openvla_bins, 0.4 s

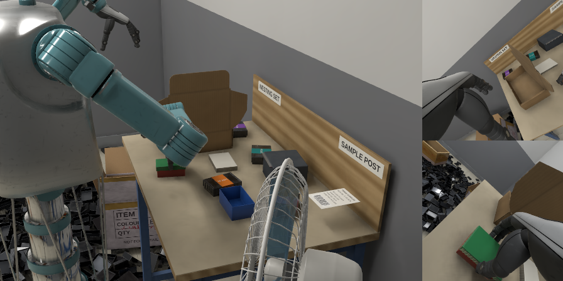R -133 66 1515, 3 91 40, -13 -40 91, 53, tips 15 11 124, 21 80 125, 4 80 125. L -305 -318 1574, 0 92 40, -89 18 -42, 96, tips 15 12 123, 21 -106 124, 4 -106 125. Base. Camera 713, 0 -92 -40

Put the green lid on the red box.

128 128 128 128 128 128 153 127 109 131 128 141 130 128 137 130 128 128 128 128 128 128 255 128 128 128 128 128 128 128 128 128 128 128 128
